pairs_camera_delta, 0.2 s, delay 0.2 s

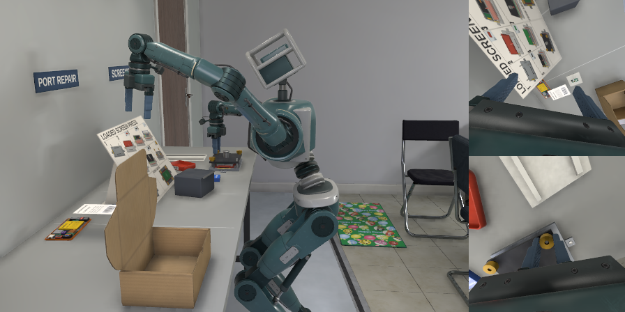R -85 -27 2042, 1 97 24, 36 -22 91, 25. L -307 -142 1353, -11 96 26, 65 27 -71, 110. Base. Camera 504, -1 -97 -23

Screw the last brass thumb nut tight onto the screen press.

R: position x=+0 y=+0 z=+0 rotation rx=+0.0 ry=+2.0 rz=+0.5 grip=+12 | L: position x=+0 y=+0 z=+0 | base forward=+0 left=+0 turn_left=+0.0
